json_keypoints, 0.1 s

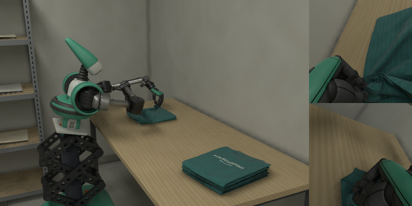R 454 181 55, 1 2 -100, 64 77 2, 0, tips 14 36 123, 22 48 125, 5 46 125, -13 47 122, -28 49 109. L 688 180 54, 2 -2 -100, -64 77 -2, 0, tips 14 -34 124, 21 -49 125, 2 -49 127, -13 -47 122, -28 -49 109. Base. Camera -236 -2022 707, 36 90 -26, 92 -38 -2
{"right": {"points": [453.2, 178.8, 174.9, 448.1, 173.1, 54.7, 460.9, 188.5, 55.1], "thumb": [14.5, 36.5, 123.1], "index": [21.9, 47.5, 124.7], "middle": [5.2, 45.9, 125.0], "ring": [-12.8, 46.9, 122.1], "little": [-28.0, 49.1, 109.1]}, "left": {"points": [686.0, 181.8, 173.8, 682.0, 187.5, 53.6, 694.9, 172.2, 54.1], "thumb": [13.8, -34.3, 123.9], "index": [21.0, -49.4, 125.4], "middle": [2.3, -49.3, 126.7], "ring": [-12.6, -46.9, 121.9], "little": [-27.9, -49.5, 109.4]}, "base": [0.0, 0.0, 0.000]}

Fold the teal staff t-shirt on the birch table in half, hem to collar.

{"right": {"points": [453.3, 180.8, 163.9, 448.4, 175.3, 43.7, 461.2, 190.7, 44.2], "thumb": [20.5, 71.7, 104.2], "index": [17.6, 26.1, 112.5], "middle": [4.9, 35.3, 118.7], "ring": [-12.7, 47.6, 122.0], "little": [-27.9, 49.7, 109.1]}, "left": {"points": [686.1, 183.9, 162.8, 682.1, 189.8, 42.6, 695.0, 174.5, 43.1], "thumb": [20.5, -74.4, 103.0], "index": [18.4, -26.5, 113.0], "middle": [5.7, -35.3, 118.7], "ring": [-12.5, -46.7, 121.8], "little": [-27.9, -49.4, 109.4]}, "base": [0.0, -0.2, 0.000]}
